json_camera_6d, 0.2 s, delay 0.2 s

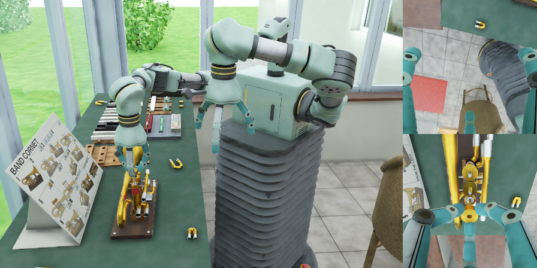R -204 105 1036, -1 90 43, 89 20 -41, 20, tips 0 -18 146, 14 8 147, -17 10 147. L 52 -2 882, 0 90 43, -73 -29 62, 142, tips 0 82 147, 71 -41 147, -71 -41 147. Base. Camera 735, 0 -90 -43
{"right": {"position": [-0.204, 0.105, 1.036], "rotation": [0.452, -0.377, 0.808, 0.892, 0.200, -0.405], "gripper": 0.020, "thumb": [0.000, -0.018, 0.146], "index": [0.014, 0.008, 0.147], "middle": [-0.017, 0.010, 0.147]}, "left": {"position": [0.052, -0.002, 0.882], "rotation": [-0.685, 0.309, -0.659, -0.728, -0.295, 0.619], "gripper": 0.142, "thumb": [0.000, 0.082, 0.147], "index": [0.071, -0.041, 0.147], "middle": [-0.071, -0.041, 0.147]}, "base": [0.000, 0.000, 0.000]}

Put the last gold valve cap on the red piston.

{"right": {"position": [-0.204, 0.113, 1.040], "rotation": [0.452, -0.375, 0.809, 0.892, 0.201, -0.405], "gripper": 0.006, "thumb": [0.000, -0.013, 0.144], "index": [0.008, 0.005, 0.144], "middle": [-0.009, 0.005, 0.143]}, "left": {"position": [0.052, -0.002, 0.882], "rotation": [-0.685, 0.310, -0.659, -0.728, -0.294, 0.619], "gripper": 0.142, "thumb": [0.000, 0.082, 0.147], "index": [0.071, -0.041, 0.147], "middle": [-0.071, -0.041, 0.147]}, "base": [0.000, 0.000, 0.000]}
